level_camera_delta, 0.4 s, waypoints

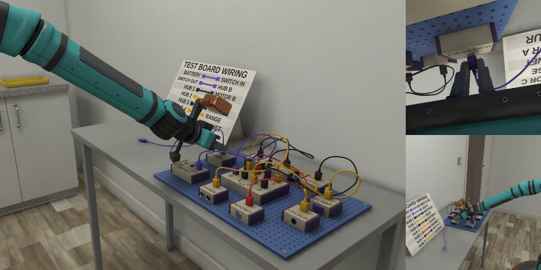R 55 378 1028, 66 54 53, -62 0 78, 14. Camera 1199, 0 31 95, 100 0 0

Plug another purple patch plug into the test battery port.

R501507501499500501490
